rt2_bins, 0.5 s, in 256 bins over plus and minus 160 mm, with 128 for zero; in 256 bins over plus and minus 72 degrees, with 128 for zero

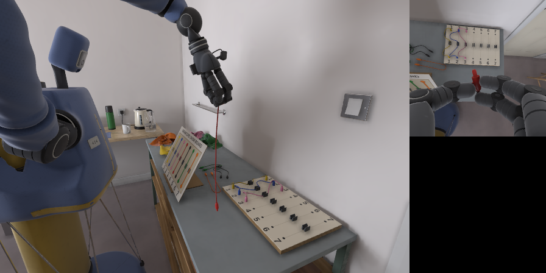R 660 -245 478, 37 -1 -93, 22 -97 10, 1, tips 0 -15 158, 15 12 160, -15 6 159. Base. Camera 519 -889 566, 13 95 -29, 99 -14 -1

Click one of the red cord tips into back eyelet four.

0 109 117 91 128 133 128 255 128 128 128 128 128 128 128 128 128 128 128 128
